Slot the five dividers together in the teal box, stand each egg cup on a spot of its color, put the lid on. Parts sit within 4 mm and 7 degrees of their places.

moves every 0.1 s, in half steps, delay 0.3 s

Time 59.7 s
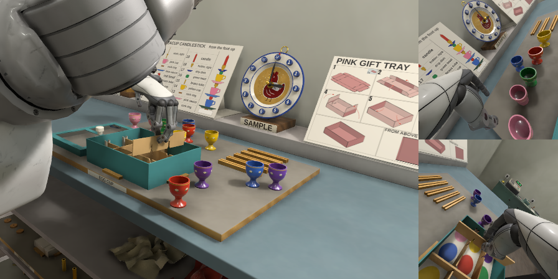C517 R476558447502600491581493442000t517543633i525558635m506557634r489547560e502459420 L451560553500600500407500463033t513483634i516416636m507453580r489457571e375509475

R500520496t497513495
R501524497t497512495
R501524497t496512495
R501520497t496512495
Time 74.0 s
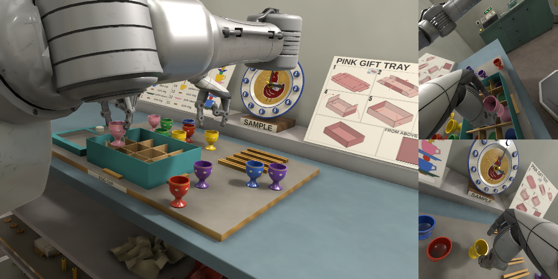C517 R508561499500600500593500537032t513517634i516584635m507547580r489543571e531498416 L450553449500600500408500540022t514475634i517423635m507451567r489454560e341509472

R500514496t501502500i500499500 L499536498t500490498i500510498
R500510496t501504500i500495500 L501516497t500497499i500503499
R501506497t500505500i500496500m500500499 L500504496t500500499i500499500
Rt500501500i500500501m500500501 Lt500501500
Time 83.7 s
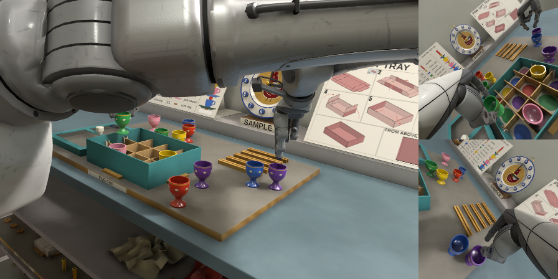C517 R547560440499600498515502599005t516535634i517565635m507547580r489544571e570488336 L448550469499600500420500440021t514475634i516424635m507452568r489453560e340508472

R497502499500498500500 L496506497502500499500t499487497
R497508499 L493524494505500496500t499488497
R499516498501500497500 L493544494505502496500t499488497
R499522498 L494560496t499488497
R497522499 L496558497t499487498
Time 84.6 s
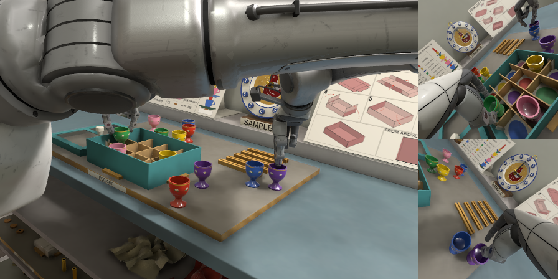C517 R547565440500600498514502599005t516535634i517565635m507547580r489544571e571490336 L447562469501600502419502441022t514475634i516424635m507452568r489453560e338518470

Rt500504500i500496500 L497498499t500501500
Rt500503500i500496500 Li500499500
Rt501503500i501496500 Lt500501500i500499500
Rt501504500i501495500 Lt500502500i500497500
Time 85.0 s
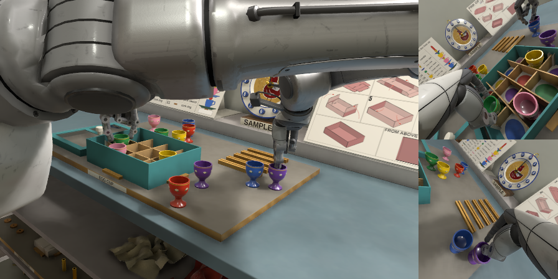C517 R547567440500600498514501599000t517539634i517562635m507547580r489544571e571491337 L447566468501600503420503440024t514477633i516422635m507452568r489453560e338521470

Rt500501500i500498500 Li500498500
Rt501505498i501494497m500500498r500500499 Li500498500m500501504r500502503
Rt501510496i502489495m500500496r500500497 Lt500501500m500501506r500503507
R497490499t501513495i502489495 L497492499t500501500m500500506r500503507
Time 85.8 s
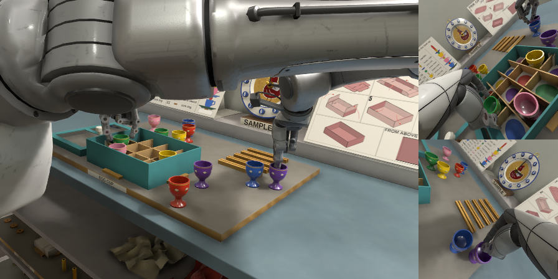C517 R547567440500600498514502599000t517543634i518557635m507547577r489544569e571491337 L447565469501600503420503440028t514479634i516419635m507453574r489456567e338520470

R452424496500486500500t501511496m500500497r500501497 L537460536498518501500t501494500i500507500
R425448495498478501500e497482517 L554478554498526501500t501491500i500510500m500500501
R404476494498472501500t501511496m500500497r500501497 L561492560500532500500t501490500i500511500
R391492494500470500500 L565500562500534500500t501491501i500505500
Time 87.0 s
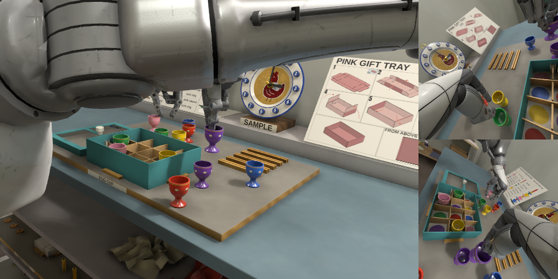C517 R503546437501600499470502595000t517543634i518557635m507548568r489546561e569487351 L476554495499600500401499484004t516464634i517435635m507453580r489457571e364505475

R404502492501472502500 L549518543503524501500r500501502
R428510492500480500500 L531524528503516501500i499494502
R460518495500488500500 L512524512502508499500
R483518497 L501518502
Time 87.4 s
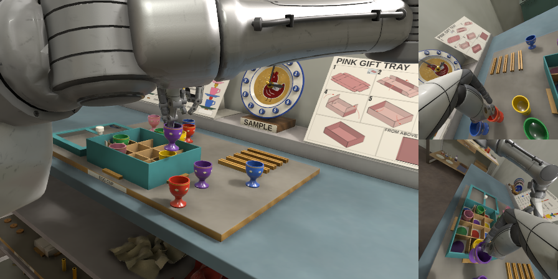C517 R480546436501600499449502586000t517543634i518557635m507548568r488547560e565489369 L490555509499600499400499507000t517460633i518440634m507453578r489456569e387506473

R493510499 L497510499
hold
hold
hold
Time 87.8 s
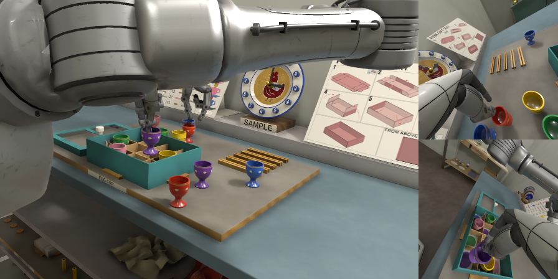C517 R470549435502600499440502580000t517543634i518557635m507548568r488547560e562492378 L494559513499600500401499514005t516465635i517434636m506453580r489457572e398508470

hold
hold
hold
L496498495
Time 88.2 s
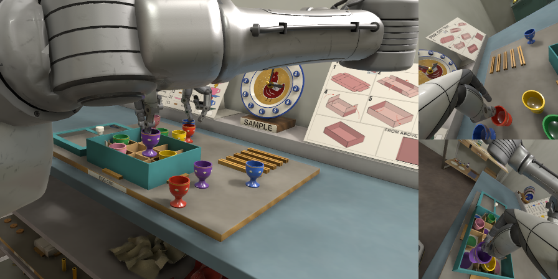C517 R470550435501600499440502580000t517543634i518557635m507548568r488547560e562492378 L495560513499600500401499514005t516465635i517434636m506453580r489457572e398508470

hold
hold
hold
R496508495500500496500 L497502499
R493520494503500492500 L496508497
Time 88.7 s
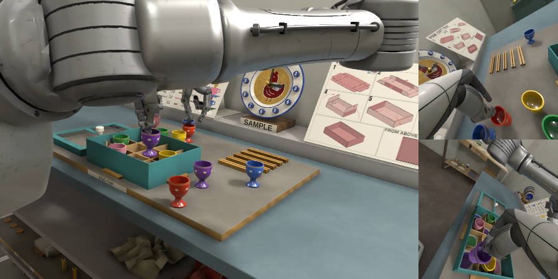C517 R470550435501600499440502580000t517543634i518557635m507548568r488547560e562492378 L494560513499600500401499514005t516465635i517434636m506453580r489457572e398509470

R493536494503502492500 L496514497498502501500
R494548496503502492500 L496518497
R496550497 L498518496
R497546499e499522507 L496516497
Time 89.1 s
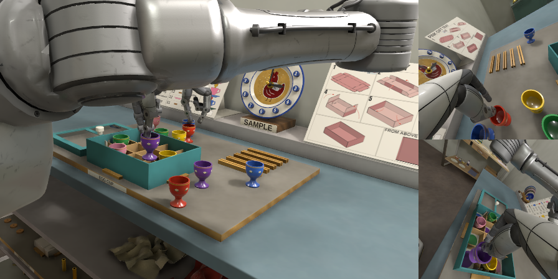C517 R469554434505600500440503580000t517543634i518557635m507548568r488547560e561493379 L494562513499600500401499514005t516465635i517434636m506453580r489457572e398509470

R496536497e498518505 L496510497
R496524497t501509497i501492497 L496506497t500497500i500503500
R497510499500498500500t500503499i500497499 L496506497t501494500i500506500
Rt500499500i500501500 L496504497t501494500i501506500
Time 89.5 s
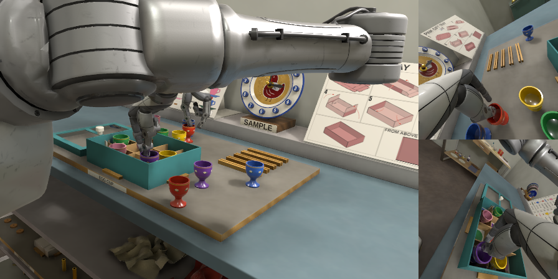C517 R469564434507600501441504580000t517543634i518557635m507548568r488547560e560498382 L495566513498600499401498515005t516465635i517434636m506453580r489457572e399511469

L496502497t501495500i501506500
Rt500499500i500501500 Lt501495500i501506500
Ri500501500
Rt500497500i500503500 Lt501495498i501506497m500500499r500500499
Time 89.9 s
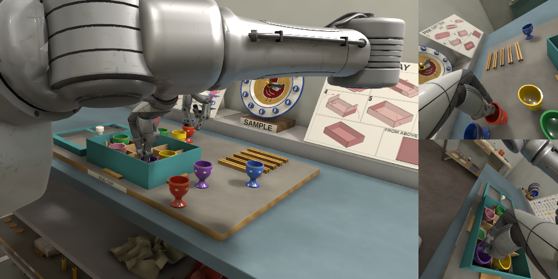C517 R469567434507600501440504580000t517542634i518558635m507548568r488547560e560500382 L494567512498600500401498515000t517460635i517439636m506453580r489457572e399512469

Lt501490496i501510496m500500496r500500497
Ri499503500m500500501r500499501 Lt502486494i502511495
Ri499503500m500500502r500498505 Lt502484494i502509496m500500497r500500497
R496496497t500499500m500499508r501499506 L496494497t502486495i502508496m500500497r500500497
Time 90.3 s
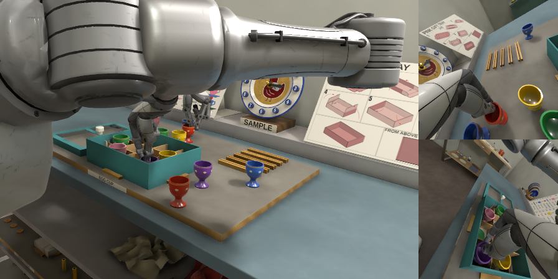C517 R469567434507600501440504580000t517539634i518560635m507548568r488547560e560500382 L494567512498600500401498515000t517459635i518444636m506453580r489457571e399512469

R496486497t500499500i500502500m500499505r501499506 L496482497t502486495i501508496m500500497r500500497
R497472499m500497505r500499506 L496464497t502486495i501508496m500500497r500500497
R499454498t500499500m500499504r500499505 L496442497t502485495i501507496m501500497r500499497e507466501
R501442497t499497500i499503500 L496422495e505456502
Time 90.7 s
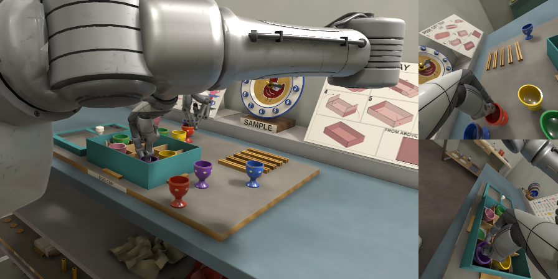C517 R469566434507600501440504580001t516538634i517563635m507547573r489545565e560500382 L494567512498600500401498515000t517459635i519446635m506453575r489457567e399512469

R522446496500510500500t499493500i499507500 L483416482500502500500t502484495m500500497r500499497e480454509
R544462495499522503500t498491500i499510500m500501502 L466426465500506500500t502487496i502511496m500500497r500499497
R558482493500528504500t498490500i499511500 L447454448500512500500t501489496
R565494492500530504500t498489500i499511500 L433480432500516500500t501490496i502513495m500499498r500499499
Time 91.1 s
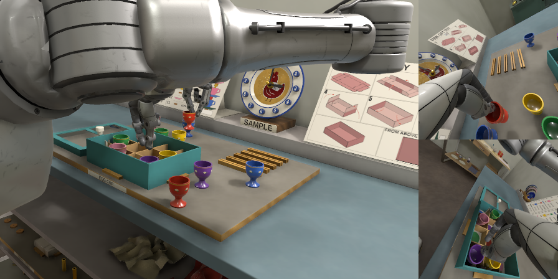C517 R470556434507600501441504580004t516535634i517565635m507546578r489544571e560494381 L494554512498600500401498515000t517457634i518443635m507453572r489456564e398506470

R566502491500532504500t498489500i500510500 L423496426498516501500
R567502493501532502500 L423500426498516501500t501488496r500499499
R565502494501530502500 L425500425498516501500e418502505
R563504493502530504500t500499500 L426500427498516501500
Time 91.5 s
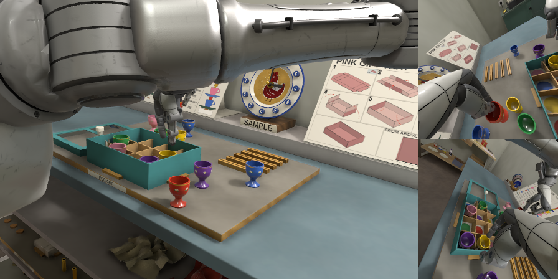C517 R483553433504600500459502591024t514523634i516579635m507547580r489544571e565490368 L482546500498600501403498524000t517457634i518443635m507452568r489455561e382502474

R554514492502526504500 L433504432496516502500
R543522493501520502500 L444508442496514502500
R525524497500512500500 L464516466
R508520498 L482522484498504501500
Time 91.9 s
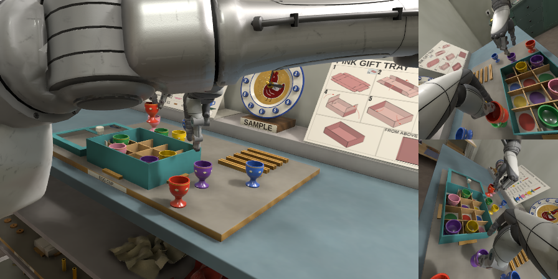C517 R497554431500600500481500598032t513517634i516584635m507547580r489544571e569489354 L467546485498600502406498535000t517457634i518443635m507452568r489454560e362502475

R500512500 L493518494
R497504499
R497500499
hold
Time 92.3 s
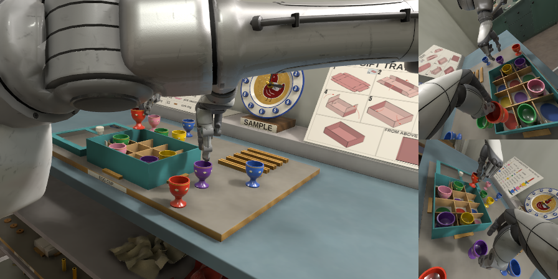C517 R502559431500600500488500599032t513517634i516584635m507547580r489544571e570491349 L461550478498600501408498540000t517457634i518443635m507452568r489454560e354504475

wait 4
L499500498
hold
hold
hold
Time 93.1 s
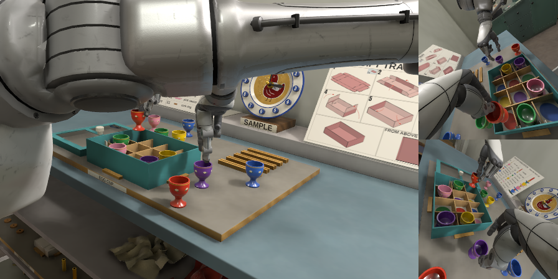C517 R502560431500600500488500599032t513517634i516584635m507547580r489544571e570491350 L461550478498600501408498540000t517457634i518443635m507452568r489454560e354505475

R499506498 L499516503504500503500
R499514498500502500500 L500536504507500506500
R499522498e500506509 L501554502506500504500
R499524498 L499564498
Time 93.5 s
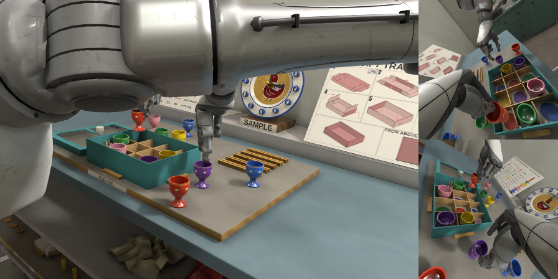C517 R502560431500600500488500599032t513517634i516584635m507547580r489544571e570491350 L461551478498600501408498540000t517457634i518443635m507452568r489454560e354505475

R497520499 L497554499
R496514497t500502500i500499500 L497536499t501491497i501509497e506516499
R498508496t500501500 L496516497t500497499i500503499
R499506498t500505500i500496500 Lt500501500i500499500
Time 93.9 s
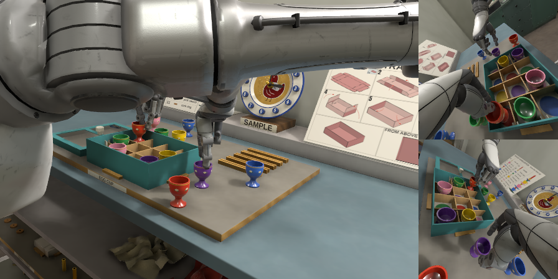C517 R503564431500600500489500599032t513517634i516584635m507547580r489544571e570492350 L461562479495600504409494540000t517457634i518443635m507452568r489454560e355510475

Rt500501500i500500501 L497500499
Rt500502500i500498500 Lt500501500
Rt500504500i500496500 Lt500501500i500499500
Rt500501500i500498500 L499498498t500503500i500497500
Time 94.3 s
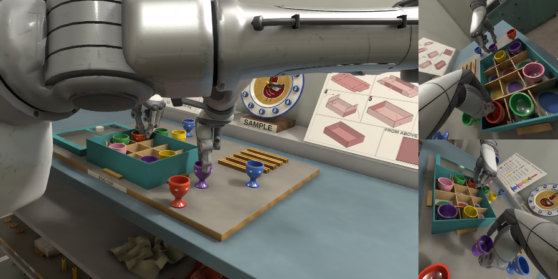C517 R503567431500600500489500599029t513519634i516582635m507547580r489544571e570494351 L461567479495600504409494540000t517458634i518442636m507452568r489454560e355512474

Rt500503500i500497500 Lt499505500i499494500m500501503r500501503
Rt501504500i500495500 Li499494500m500503505r500502506
Lt500502500m500501508r500502508
Rt500501500i500499500 Li499495501m500500505r500501506
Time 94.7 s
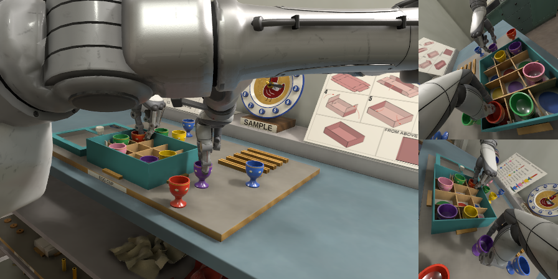C517 R503567431500600500489500599025t514522634i516579635m507547580r489544571e570494351 L461567479495600504409494540000t517460634i518440635m507452568r489454560e355512474

Rt500506499i501494499m500500499r500500499 Lm500500503r500501505
Rt501511498i502489498m500500496r500500497 Li499497500m500500502
Rt501513497i502488497 Li499497500m500500502r500500502
R497496499t501514497i501487497m500500497r500500497 L497496499i499500500m500500502
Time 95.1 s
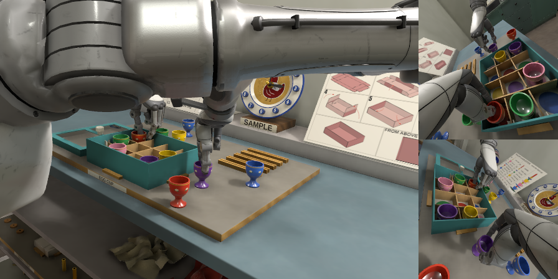C517 R503567431500600500489500599023t514523634i516578636m507547580r489544571e570494351 L461567479495600504409494540003t516463634i517436635m507453576r489456569e355512474

R496482497t501514497m500500497r500500497 L497482499i500501500m500500502
R496462497t501514497m500500497r500500497 L497462499i500502500m499499502
R497436499t501514497m500500497r500500497 L495440504500498500500
R494420501t501513497m500500497r500501497 L493428519499496498500t500502500i500499500
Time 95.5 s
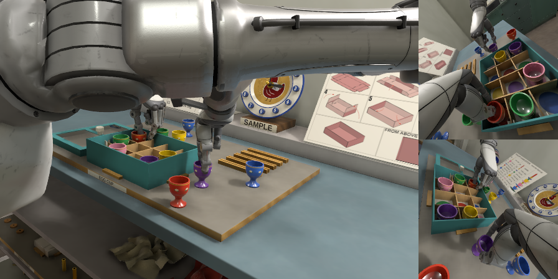C517 R503567431500600500489500599021t514525634i517576635m507547575r489544567e570494351 L461566479495600504409494540004t516463634i517433636m507454578r489457571e355512474

R474420515t501513497m500500497r500501497 L490448553497494493500i500499500
R451432532t501513497m500500497r500501497 L484480589494490487500
R428460549t501513497m500501497r500501498 L480502609493486486500
R412486557t501513497 L481506610493486486500e506518499
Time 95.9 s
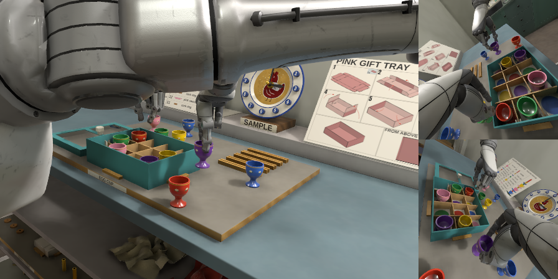C517 R502555431500600500489500599021t514525634i516576635m507547572r489544564e569488349 L461555481496600504408494539004t516464634i517435635m506453580r489456571e355506475

R406496559t501513497m500501499r500501499 L482504608495486485500e516514501
R407498557502500499500t501513497 L481502606495486485500
R409498556t501513497 L480502604498486486500
R411500555t501513498 L482504603498486486500
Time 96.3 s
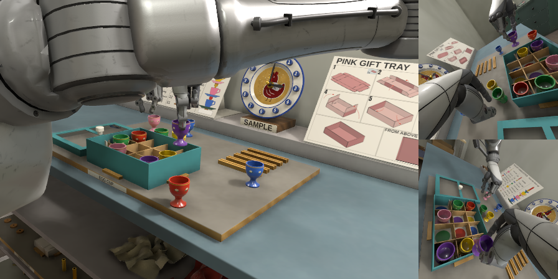C517 R486546442500600499489501599021t514525634i516576635m507548568r489546561e565487368 L458554506507600498405507529006t516465634i517434635m506452580r489456571e354509474

R418502552t501513498 L484510594499486487500
R430506544t501513497 L487518577499488489500
R455514526t501514497 L493522545501492493500
R480520509t501514497 L499524516
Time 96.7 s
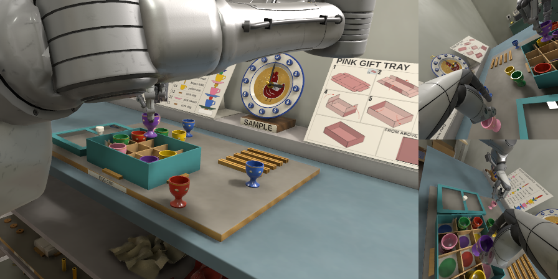C517 R469546453500600499489501599021t514525634i516576635m507548568r489546560e552489394 L455554526517598496404517520006t516465634i517434635m506452580r489456571e361512475

R496514500t501513497 L502514499
R501506497t501513497 L501504497
Rt501513497
Rt501513497 L500498496500500500500
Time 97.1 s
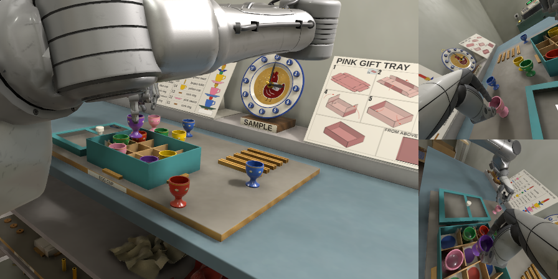C517 R458549460500600500489500599021t514525634i516576635m507548568r489546560e543492405 L453560538523597496404523514006t516465634i517434635m506452580r489456571e368515475

Rt501513497
Rt501513497
Rt501513497
Rt501513497
R501498497t501513497
R503498496t501513497 L500496496
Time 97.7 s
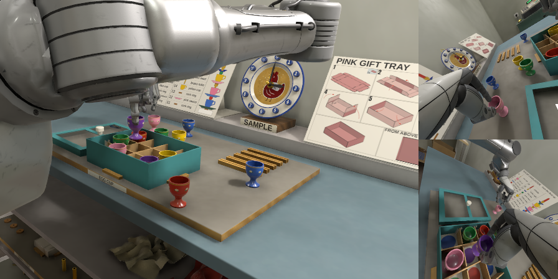C517 R458550460500600500489500599021t514525634i516576635m507548568r489546560e543492405 L453561538523597496404523514006t516465634i517434635m506452580r489456571e368515475

Rt501513498
Rt500513498
Rt500513497
Rt501514497 L500498496
R499508498t501514497 L499502494
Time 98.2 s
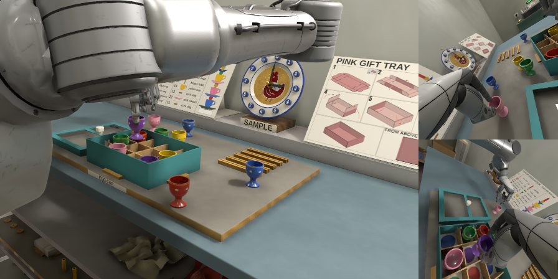C517 R459550460500600500489500599021t514524634i516576635m507548568r489546560e543492404 L453560538523597496404523514006t516465634i517434635m506452580r489456571e368515475

R500526496t500513497 L498508492
R500546496t500513497 L499514494
R499560498t500513497 L499520494
R499560498t500513497 L499522494e511504499
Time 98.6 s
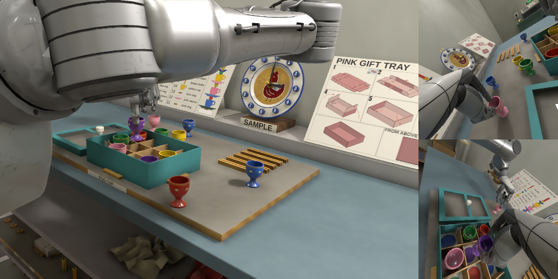C517 R459552460500600500489500599021t514525634i516576635m507548568r489546560e543493404 L453561537523597496404523514006t516465634i517434635m506452580r489456571e368516475

R499546498t500513497 L498516496e510502498
R501526497500498500500t500507499i501493499 L499508498t501496500i500503500
Rt500500501i500499500 L500506496t501495500i500504500
R501498497500498500500t500499500i500501500 L500502496t501495500i501505500
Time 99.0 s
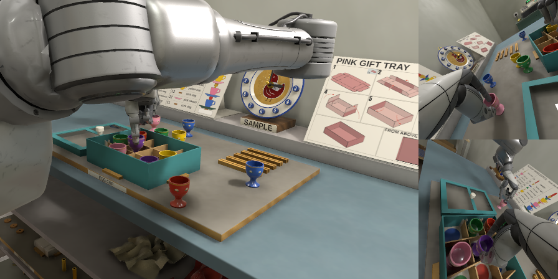C517 R459564460500600500489500599021t514525634i516576635m507548568r489546560e543500405 L453566537523597496404523514006t516465634i517434635m506452580r489456571e368517474

Lt501496500i501505500
Rt500500499i500501500 Lt501496500i501505500
Rt500499500i500501500 Lt501496500i500505500
R499498498t499497500i500503500 Lt501496500
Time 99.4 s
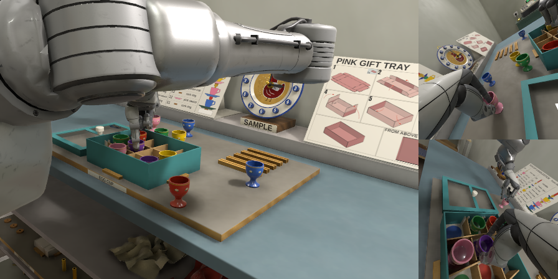C517 R459566460500600500487500599024t514523634i516578635m507548568r489546560e543502405 L453567537523597496404523514000t517460634i518439636m506452580r489456571e368518474

Lt500497499i500504498
Rm500499504r500499504 Lt501492497i502509496m501500497r500500498
Ri500501500m500499506r500499506 Lt501488495i502513495r500500497
R499492498m500500506r500499506 L500488496t501488495m500500497r500500497
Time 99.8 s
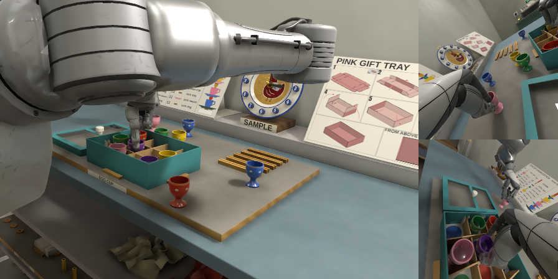C517 R459566460500600500487500599026t514522634i516579635m507548568r489546560e543502405 L453567537523597496404523514000t517458635i517442636m506453580r489456571e368518474

R499478498m500500507r500499506 L500472496t501488495m500500497r500500497
R500460496m500500506r500499505 L498448496t501488496m500500497r500500497
R500444496 L498426496t501488496i502512495m500500497r500500497
R518442492500502500500t500498500i500503500r500499502 L505418482t500488496m500500497r500500497
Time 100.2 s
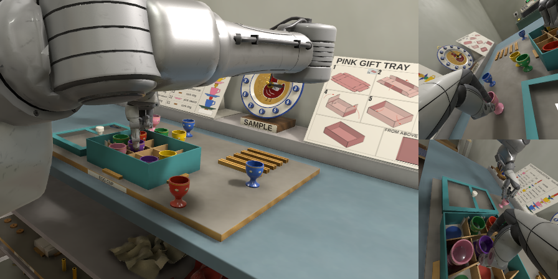C517 R459566460500600500487500599028t514520634i516581635m507547573r489545566e543502405 L453567537523597496404523514000t517457634i518443636m507452577r489456568e368518474

R550456483501506497500m499500501 L515422457501504502500t501488496m500500497r500499497e480468500
R574476474501508497500 L525444431501506502500t501488496m500500497r500499497e472476502
R585490469499508498500m500500501 L535472411500508500500t501488496m500500497
R589498469498510496500e550486428 L539492400499510498500t501488496m500500497r500499498
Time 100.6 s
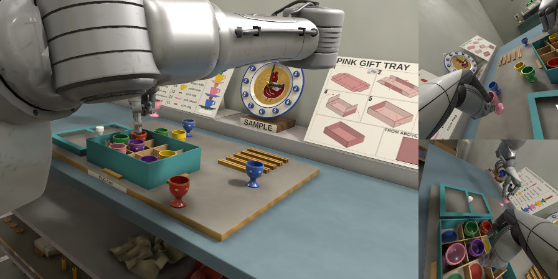C517 R462554459500600500489500599030t513519634i516583635m507547579r489544571e545495403 L454551535522597496404523514000t517457634i518443635m507452573r489456564e365512475

R590502471500510496500e545488426 L540498397499510498500t500488496m500499497
R590502471500510496500e546490419 L538500398499510498500t500488496r500499499
R589502469499510498500 L540500397497510499500t500488496r500499499
R588502470499510498500 L538498398497510499500t500488496
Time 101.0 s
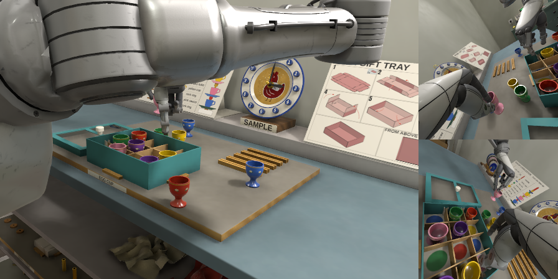C517 R480553453502600500495500600032t513518634i516584635m507547580r489543571e555491389 L462546516522598496405522521000t517457634i518443635m507452569r489455561e358509475

R588502470500510496500 L538498398500510500500t500488496
R588500470500510496500 L539498400500510500500t500488496e516500501
R586500471498510496500 L539498400499510498500t500488496e523498502
R588500472498510496500 L538498398497510499500t500488496e528498502
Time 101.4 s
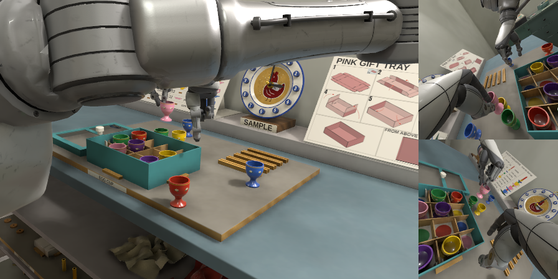C517 R500553447504600500503500600032t513518634i516584635m507547580r489543571e564489370 L470546494521598494406522527000t517457634i518443635m507451568r489454560e355510475

R588502472498508496500 L537498399497510499500t500488496
R578506474501508497500 L535500406499508498500t500488496
R562516477501508497500 L533504414500508500500t500488496
R542522485 L523510436500506500500t500488496
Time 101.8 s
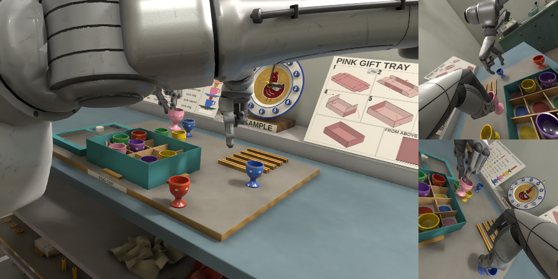C517 R519554441507600499510500600032t513518634i516584635m507547580r489543571e569487352 L479546472521598492409522534000t517457634i518443635m507451568r489454560e359509475

R519522493499502498500 L510520464499504498500t500488496
R504516498 L500518487t500488496
R496508500 L496510497t500488496
L496502497t500488496
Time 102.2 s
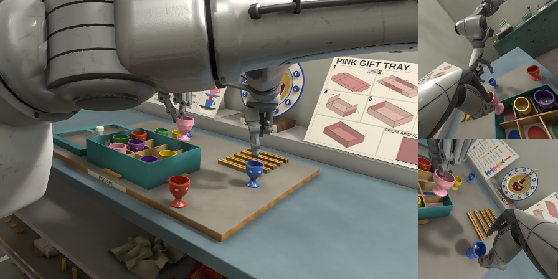C517 R531557437507600499514500599032t513518634i516584635m507547580r489543571e570486341 L485547457520598492410522538000t517457634i518443635m507451568r489454560e366510475

Lt500488496
Lt500488496
Lt500488496
Lt500488496
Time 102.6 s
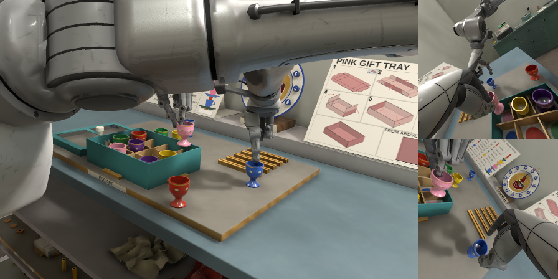C517 R532560437508600498514500599032t513518634i516584635m507547580r489543571e570487341 L486550455521597491411523539000t517457634i518443635m507451568r489454560e366512475

Lt500488496
L497498499t500488496
R496496500 L496498502t500488496
Lt500488496
L496498500t500488496
R497498499 Lt500488495
Lt500488495
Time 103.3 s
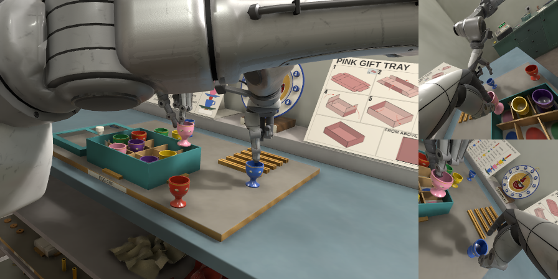C517 R532560437508600498514500599032t513518634i516584635m507547580r489543571e570487341 L486550456521597491411523539000t517457634i518443635m507451568r489454560e366512475

R497500499 L497502499t500488496
R497506499 L496516497501500497500t500488496
R497514499 L498534496499500494500t500488496
R497520499 L498554496t500487496
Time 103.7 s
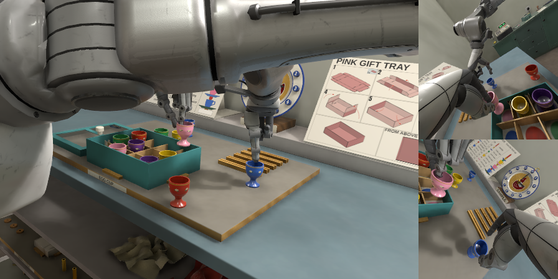C517 R532560437508600498514500599032t513518634i516584635m507547580r489543571e570487341 L486550456521597491411523539000t517457634i518443635m507451568r489454560e366513475

R496524500 L497564499t500487496
R497520499 L497554499t500488496e499532494
R497514499t500502500i500499500 L497534499t500491497i502509497e503516496
R496508497t501504500i500495500 L496516497t500497499i501503499
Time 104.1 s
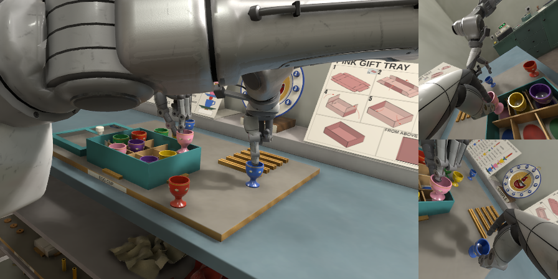C517 R532563437508600498514500599032t513518634i516584635m507547580r489543571e570488342 L486558455523597491411525539000t517457634i518443635m507451568r489454560e365518474

R497506499i500496500m500500499r500500499 Lt500501500i500500499
Rt500501500i500499500m499500500r500501500 L497498499i499500500
Ri500499500r500501500 Lt500501500i499500500
Rt500504499i500494499m500500499r500500499 Lt500501500i500499500
